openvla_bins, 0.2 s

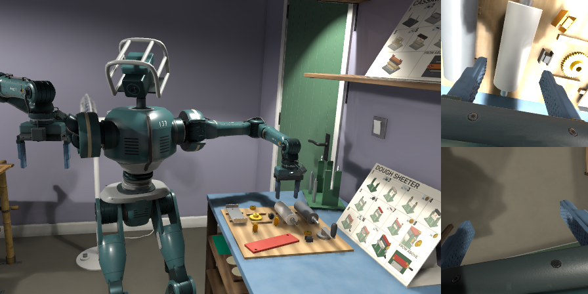R -512 49 1045, -5 97 23, 99 2 12, 110. L 273 200 1471, -4 97 23, -98 1 -21, 68. Base. Camera 630, 4 -97 -23

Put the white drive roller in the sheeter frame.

128 128 128 128 128 128 255 128 141 132 128 128 128 158 128 128 128
